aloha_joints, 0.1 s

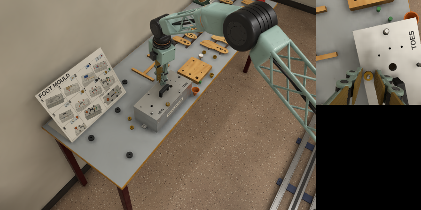R joints 16 63 61 0 55 94, 1005 -280 137, 0 0 -100, -94 35 0, 30. Torso joints 204. Base. Camera 428 548 1187, 36 -50 -79, -81 -59 1
[0.280, 1.103, 1.070, 0.002, 0.966, 1.646, 0.17, 0.204, 0.000, 0.000, 0.000]

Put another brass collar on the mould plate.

[0.277, 1.080, 1.069, 0.002, 0.989, 1.649, 0.20, 0.204, 0.000, 0.000, 0.000]
